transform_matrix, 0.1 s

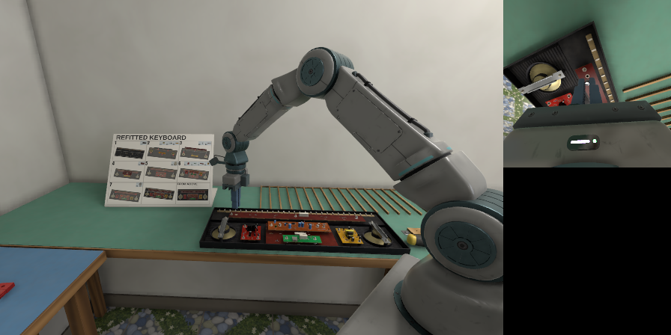R 661 -7 62, 1 0 -100, 46 -89 0, 8. Base. Camera 45 465 445, 71 -63 -30, -66 -75 1
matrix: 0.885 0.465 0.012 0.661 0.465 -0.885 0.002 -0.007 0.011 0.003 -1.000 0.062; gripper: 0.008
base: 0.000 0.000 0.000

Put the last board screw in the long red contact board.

matrix: 0.885 0.465 0.011 0.661 0.465 -0.885 0.003 -0.008 0.011 0.003 -1.000 0.059; gripper: 0.000
